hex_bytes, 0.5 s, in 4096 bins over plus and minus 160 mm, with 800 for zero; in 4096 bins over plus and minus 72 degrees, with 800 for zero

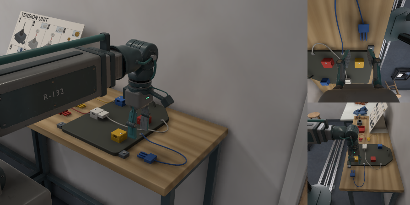R -26 482 825, -1 100 0, -54 0 -84, 48. Camera 556, 2 43 90, 100 -4 0

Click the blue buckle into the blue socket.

98A8A09078018027FB7FF
